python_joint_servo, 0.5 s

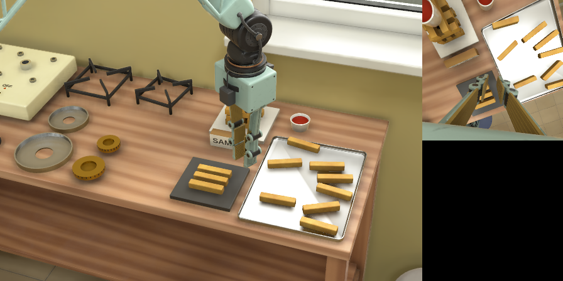R joints -50 47 99 1 35 -10, 542 611 76, -2 -1 -100, 86 -52 -1, 27. Torso joints 157. Base. Camera 960 -603 1131, -30 73 -62, 94 35 -4
arm.servo_j([-0.871, 0.814, 1.734, 0.011, 0.612, -0.166])
arm.gripper.move(0.027)
torso.move(0.157)
base.move(0.000, 0.000, 0.000)

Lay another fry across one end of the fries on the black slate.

arm.servo_j([-0.850, 0.906, 1.501, 0.006, 0.737, 0.385])
